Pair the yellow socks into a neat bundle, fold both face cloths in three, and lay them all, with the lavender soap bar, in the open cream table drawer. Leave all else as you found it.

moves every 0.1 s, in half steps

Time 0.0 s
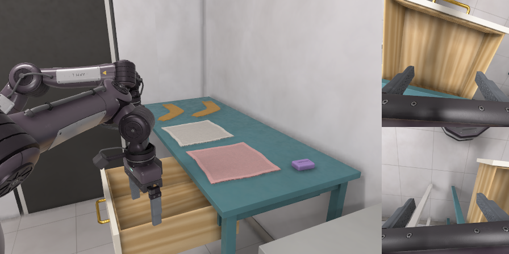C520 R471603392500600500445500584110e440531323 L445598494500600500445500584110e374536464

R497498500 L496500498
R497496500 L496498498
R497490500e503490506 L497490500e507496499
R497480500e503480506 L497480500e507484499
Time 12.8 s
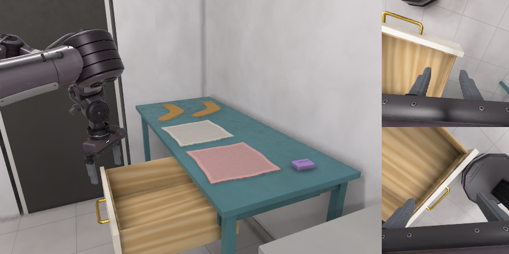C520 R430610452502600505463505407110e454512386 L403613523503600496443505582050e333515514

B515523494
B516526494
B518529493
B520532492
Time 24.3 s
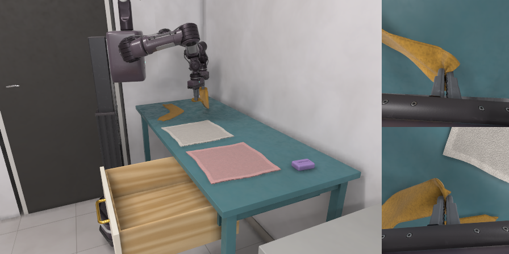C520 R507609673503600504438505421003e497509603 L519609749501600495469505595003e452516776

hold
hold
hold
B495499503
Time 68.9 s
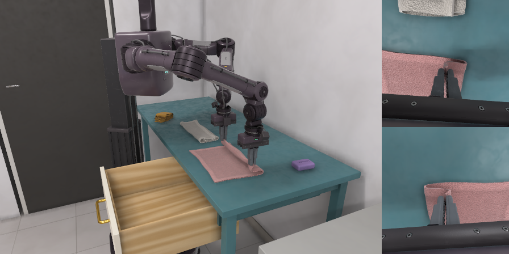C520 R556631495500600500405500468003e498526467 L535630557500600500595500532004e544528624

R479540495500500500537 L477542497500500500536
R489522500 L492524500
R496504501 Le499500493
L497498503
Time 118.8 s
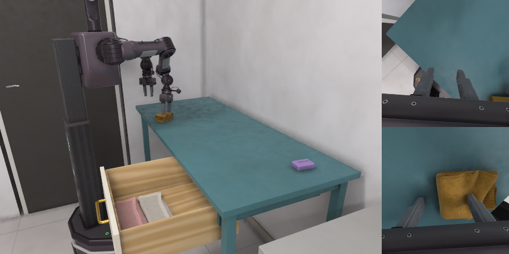C520 R456636685493598480467479408076e465525636 L423616734500600500592500461041e358519756

R497520489503500500460
R493502481501500501460
R491496476
R492494477500500500460
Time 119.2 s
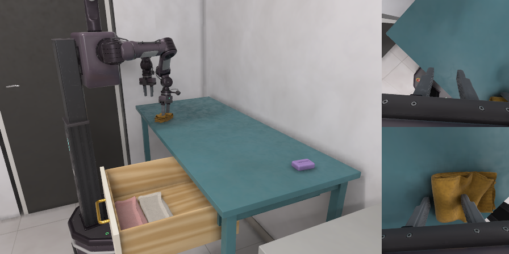C520 R455637682493598481467479408055e467526633 L423616733500600500592500461041e358519756

R493494479500500500460
R493496481500500500490
R496498487500500500490
R497500491500500500490
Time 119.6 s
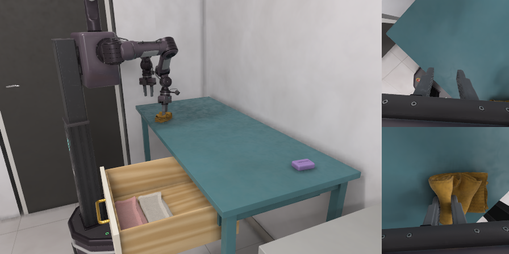C520 R454636679493598480467479408024e468525631 L423616734500600500592500461041e358519756

R497500494500500500491
R499500496500500500490
R500498497501500499490
R500500497501500499493
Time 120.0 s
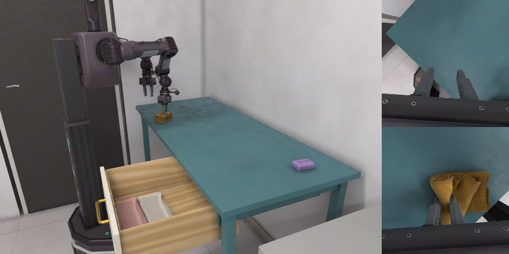C520 R454636678494598481467480408013e468525631 L422616733500600500592500461041e358519756

R500502497500500500493
R500502497500500500493
R500502497500500500494
R500502497500500500494
R499502499500500500494
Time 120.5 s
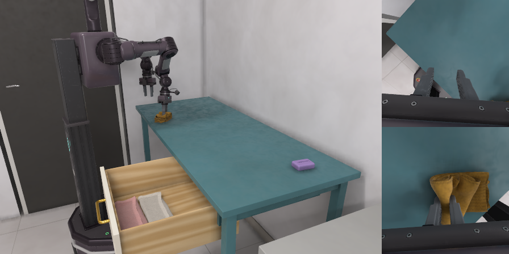C520 R454636678493598480467479408012e468525631 L423616733500600500592500461041e358519756

hold
hold
hold
R500502497503500500500
hold
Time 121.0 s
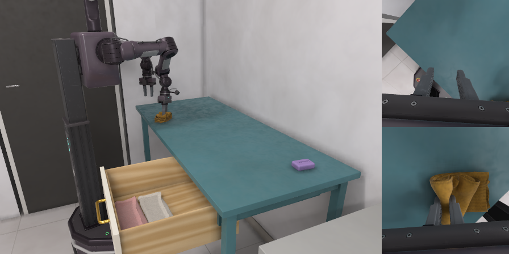C520 R454636678493598480467479408012e468525631 L423616733500600500592500461041e358519756

hold
hold
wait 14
R500474497500500500500
R500444497e504458493
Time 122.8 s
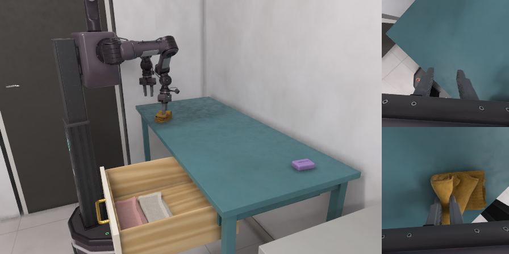C520 R454632678493598481467480408011e469524630 L423616734500600500592500461041e358519756

R499422499
R499410496500502500500
R502408490500512497500
R506416486503524494500e506446469
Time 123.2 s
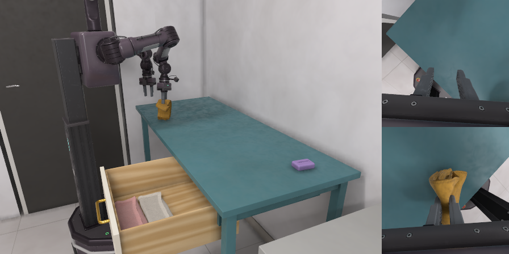C520 R455613678494598482461481410011e471512625 L422616733500600500592500461041e358519756

R512448480506540492500e509456463
R516478474507554490500e518484458
R519492471507560490500
R519494471509562492500
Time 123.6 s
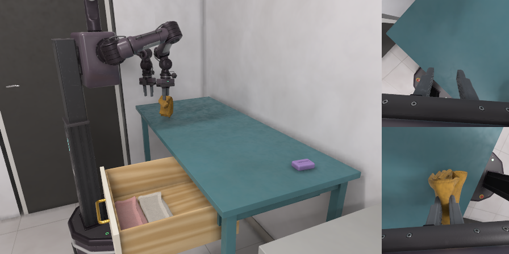C520 R459607672496599490427490433011e475506615 L423616733500600500592500461041e358519756

R519494471510562490500
R519492471510562490500
R518492472510562493500
R518496472511564495500e515510444
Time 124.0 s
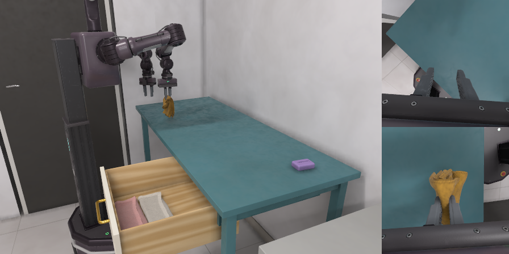C520 R463606667499600499403499474011e480509602 L423616733500600500592500461041e358519756

R519496471513564496500e511508445
R519496471513562499500e510512444
R519498471513562499500e508514442
R519500471513562499500
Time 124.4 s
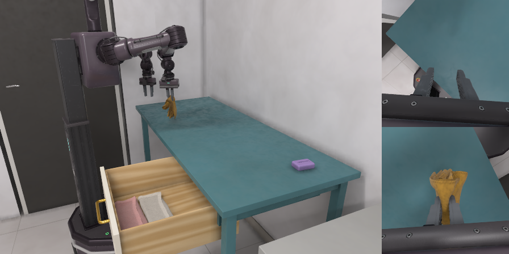C520 R467606661502600508401501516011e482511589 L423616733500600500592500461041e358519756

R519500471513562502500
R519500474514562503500
R518498475514558503500
R515498475514552503500
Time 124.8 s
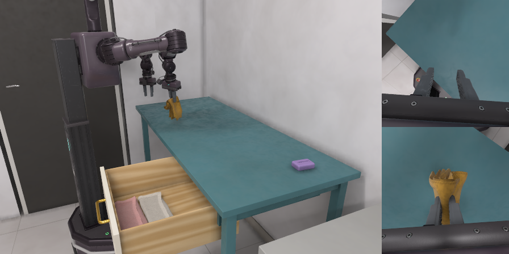C520 R472606655507598517422495562011e482516576 L423616733500600500592500461041e358519756

R512496480511542503500
R509496486507528502500
R504498493504514502500
hold
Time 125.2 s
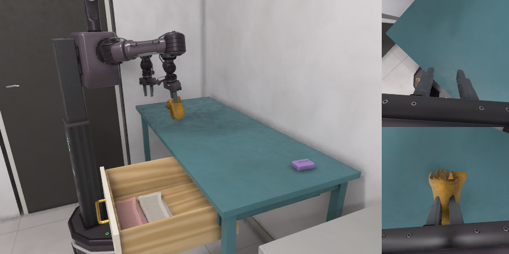C520 R474605653509597521434490574011e481518569 L423616733500600500592500461041e358519756

hold
hold
hold
R497498497500502500500
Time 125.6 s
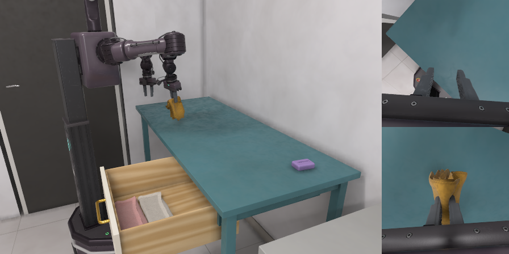C520 R474606653509597521434490575011e481518569 L423616733500600500592500461041e358519756

hold
B499498499
R499500499 B496493496
B490485491
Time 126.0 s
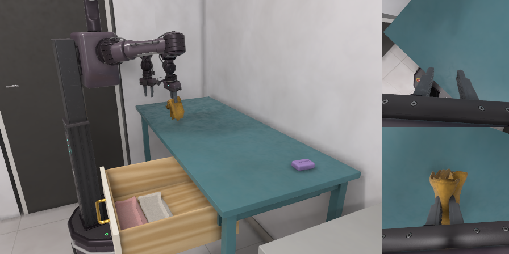C520 R474606650509598520435490575011e481518567 L424616731500600499592500460041e359519754

B483476485
B477468479
B473462475
B469457472
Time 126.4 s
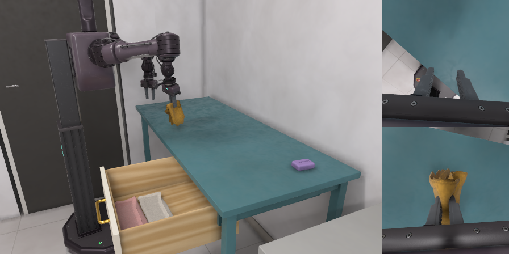C520 R474606623510597520440490580011e476518543 L429615707500600500589500454041e365519738

B465452470
B463449468
B462448466
B462448465
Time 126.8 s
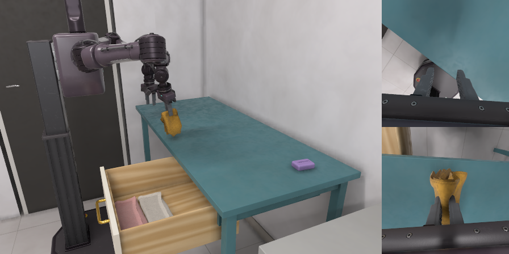C520 R471606584512597519449490585011e465518505 L435616672500600500584500445041e374519710

B462449467
B464451469
B468455471
B472460474
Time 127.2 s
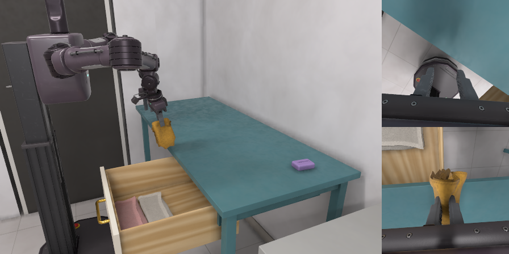C520 R464606547514597518457490590011e450518469 L437615639500600500578500437041e380519681

B476466478
B481474483
B487482488
B493490493
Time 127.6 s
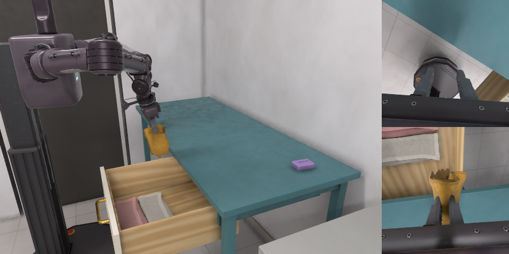C520 R459606529515597517461490592011e440518449 L436615622500600500575500434041e382519665

hold
hold
hold
hold
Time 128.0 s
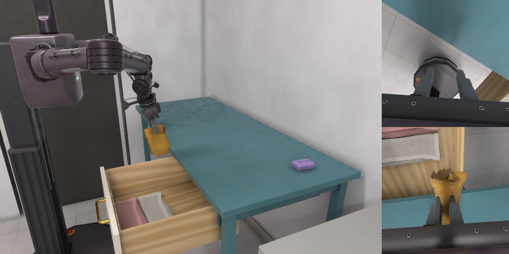C520 R459606530515598517462490592011e440518448 L437616623500600500575500434041e382519664

hold
hold
hold
hold
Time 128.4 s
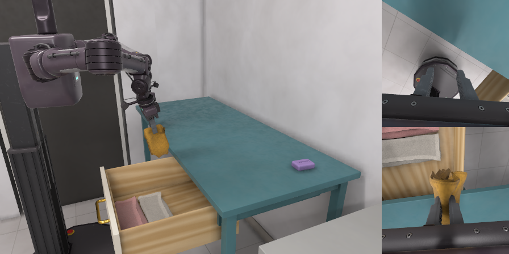C520 R459606529515597517462490592011e440518448 L436616622500600500575500434041e382519664

hold
hold
hold
hold
hold
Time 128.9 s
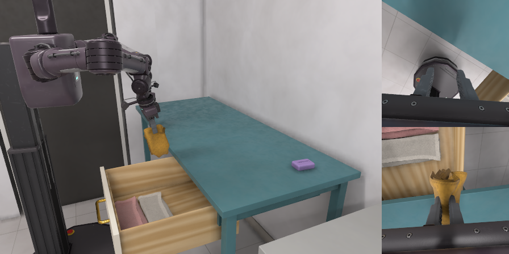C520 R459606530515597517462490592011e440518448 L436616622500600500575500434041e382519664

R499528499
R497562500
R497586500
R499600499e511544517
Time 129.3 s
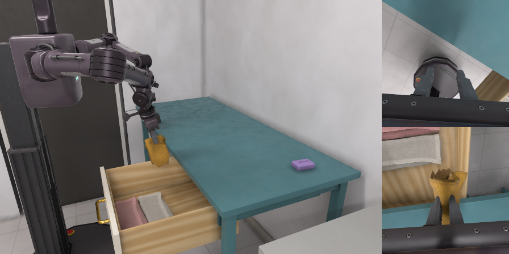C520 R459621530514598516462490592011e441524449 L436616622500600500575500434041e382519664

R497606497e511546517
R497604497e508552520
R504598502503500500500e506552524
R515592507e508548528
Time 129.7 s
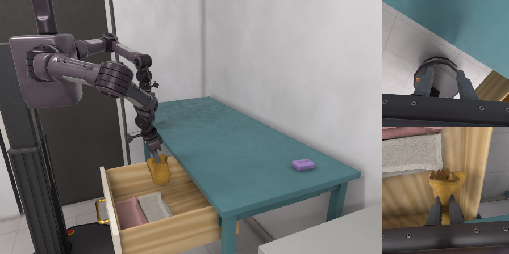C520 R460644530514597517461489592011e443535454 L436616622500600500575500434041e382519664

R527582511506500500500e506544530
R535574511507500502500e505542531
R540566498507500502500e501538524
R540560484507500502500e497532514
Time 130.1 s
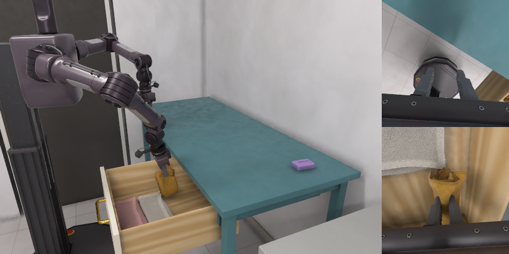C520 R468661531513597521461485591011e444544460 L437616622500600500575500434041e382519664

R538550470507500502500
R533544460507500502500
R529542455506502503500
R525540454506502503500
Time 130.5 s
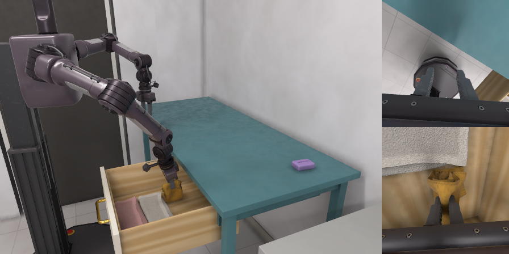C520 R476671522511596526461480590011e442549459 L436616622500600500575500434041e382519664

R521538458504500502500
R517538459504500502500
R514536465504500502500
R511530471503502500540
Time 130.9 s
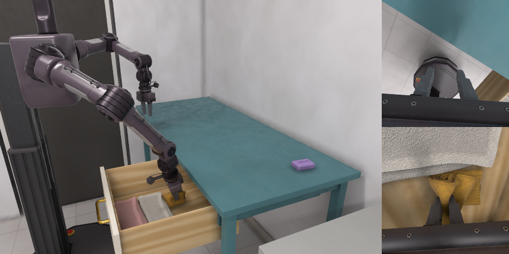C520 R480680514509595529461477589011e440554459 L436616622500600500575500434041e382519664

R505516482503502500540e500510508
R499504493503500500540
R500498500500500500540
R497498500500502500540
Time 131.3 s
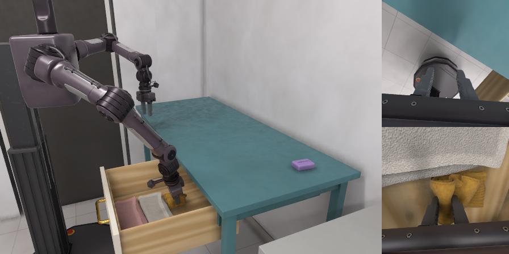C520 R480682512509595530461476589021e440555460 L436616622500600500575500434041e382519664

R499498501500500500533
hold
hold
hold
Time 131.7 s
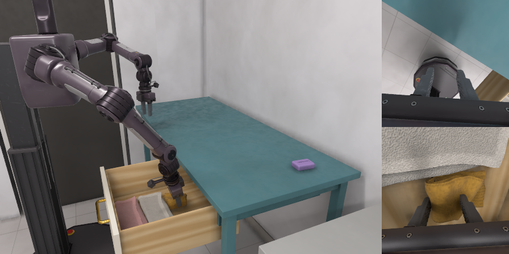C520 R480682513509595530461476589054e440555460 L436616622500600500575500434041e382519664

hold
hold
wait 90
R493478490
R486454477
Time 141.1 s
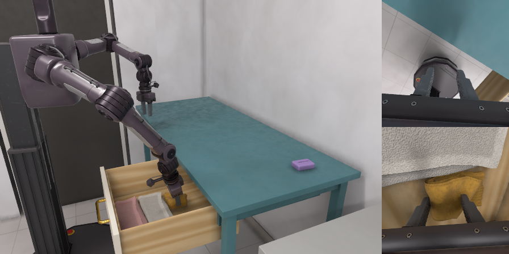C520 R479678511509595530461476589054e440554458 L437616622500600500575500434041e382519664

R485440467
R482434467
R482426470e487448452
R481420477
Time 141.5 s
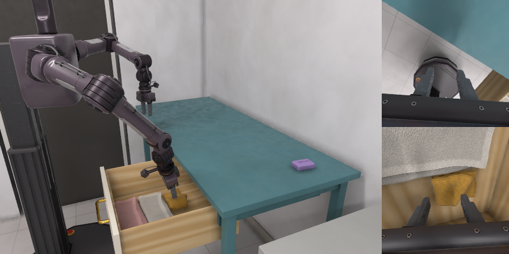C520 R476663504509595530461476589054e436543445 L436616622500600500575500434041e382519664

R479406484
R476394487
R476388490e463448452
R476388490e464452460
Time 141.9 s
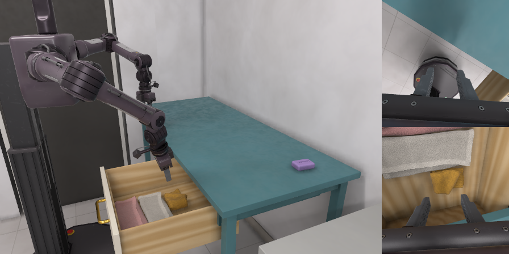C520 R472642502510595530461476589054e428531433 L436616622500600500575500434041e382519664

R478394491
R479408492
R483430494
R489452497
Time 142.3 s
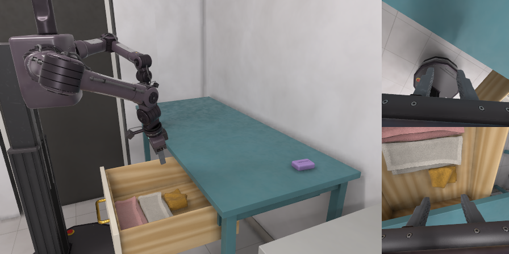C520 R467621500509595530461476589054e419525425 L436616622500600500575500434041e382519664

R493474498
hold
hold
hold
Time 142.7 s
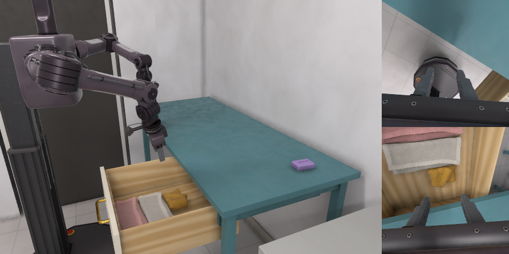C520 R467619500509595530461476589054e418525424 L437616622500600500575500434041e382519664

B500499501
B500496504
B499491508
B498485512
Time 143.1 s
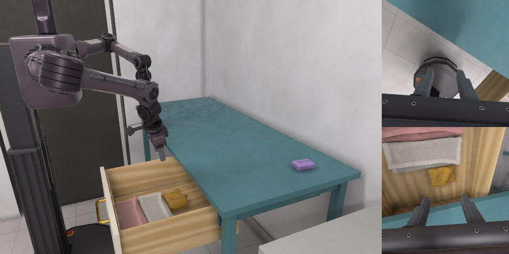C520 R468619500509595530459476588054e420525423 L435616622500600500576500435041e381519663

B498479516
B498474521
B498470524
B497466528
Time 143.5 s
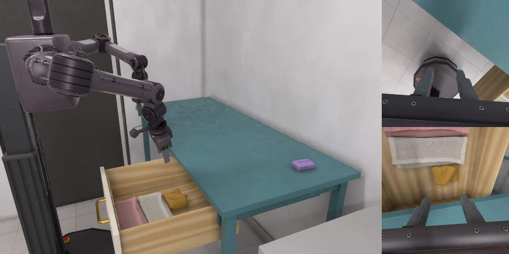C520 R472619496507595530454476585054e428525417 L431616615500600500580500440041e375519654

B497462531
B497457535
B497453537
R500500497 B496450540
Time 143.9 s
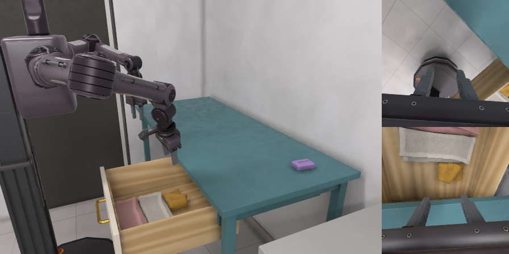C520 R479619490503595531444476580054e444525408 L426616605500600500586500449041e366519637

B496447543
B497444545
B497441547
B496439549
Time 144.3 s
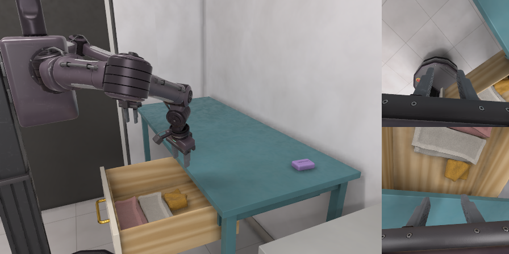C520 R490619485499595531433476571054e466525399 L420616590500600500593500462041e356519614

B496438551
B496436552
B496435552
B496435553
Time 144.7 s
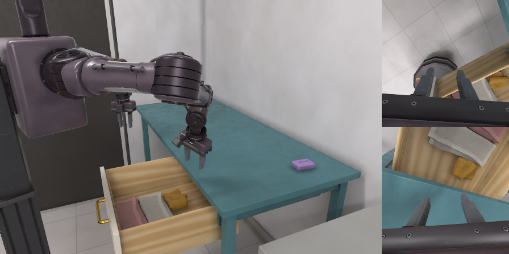C520 R502619480494595531423476559054e493525392 L417616573500600500598500478041e350519587

B497435553
B497435553
B496435552
B496436551
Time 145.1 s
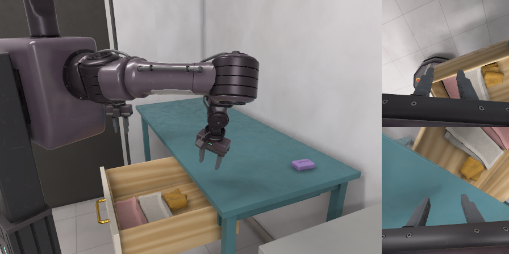C520 R516619478489595529414476545054e521525389 L416616556500600500600500494041e348519558

B496438550
R499498499 B496440549
B496443547
B497445544
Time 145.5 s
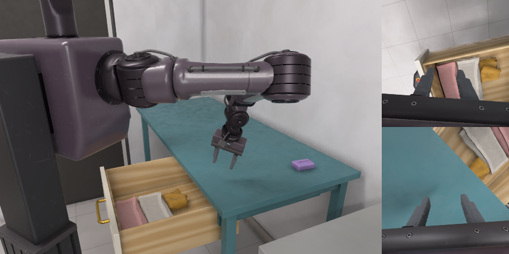C520 R528619478484595527408476532054e547525391 L418616539500600500600500509041e350519531

B497448542
B497451540
B497455537
B497459533
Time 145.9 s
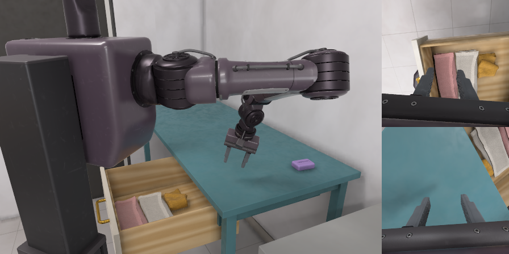C520 R537619480481595525406476522054e568525395 L421616528500600500598500520041e355519510

B496463530
B497467527
B498471523
B498476519
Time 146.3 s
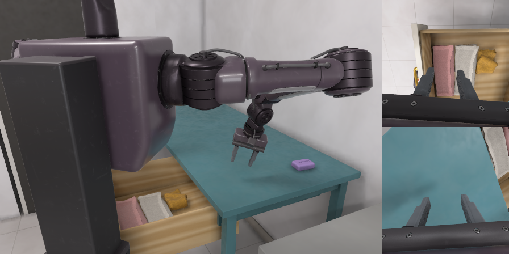C520 R544619481479595524404476514054e582525400 L424616520500600500596500528041e359519496

B498482515
B499487511
B499491507
hold
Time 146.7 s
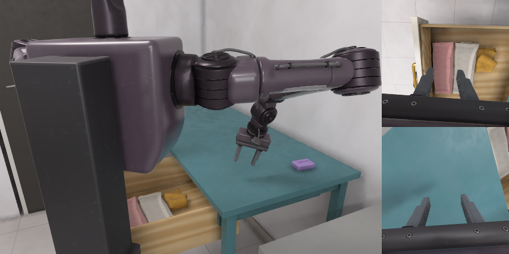C520 R547619482478595523404476510054e588525402 L425616516500600500595500532041e362519490

hold
hold
hold
hold
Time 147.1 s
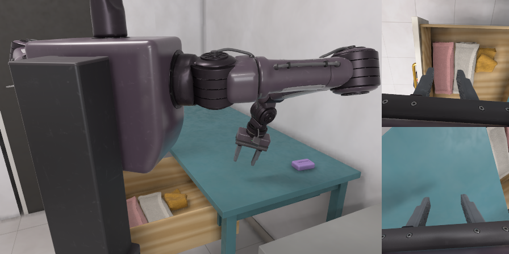C520 R547619482479595523404476510054e588525402 L425616516500600500595500532041e362519490

hold
R515502505503486492527
R532504511505472482500
R548504518502458473500
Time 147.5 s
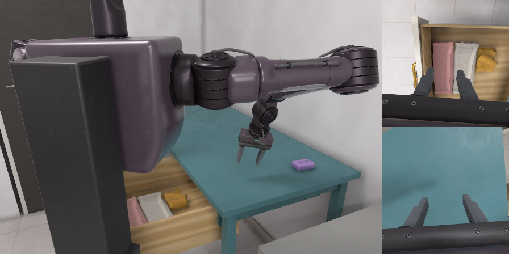C520 R552620484484596522401485495068e587524403 L425616516500600500595500532041e362519490

R560506525501446466500
R569506529501440463500
R570502527499438462500
R573500527497438462500
